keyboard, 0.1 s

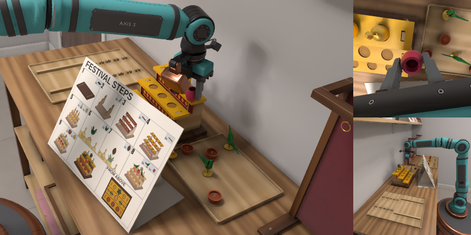R 104 592 950, 9 99 10, 79 -1 -62, 39. Base. Camera 1543, 6 59 81, 100 -10 0

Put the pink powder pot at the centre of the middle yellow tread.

> a15 r4 w17 x38
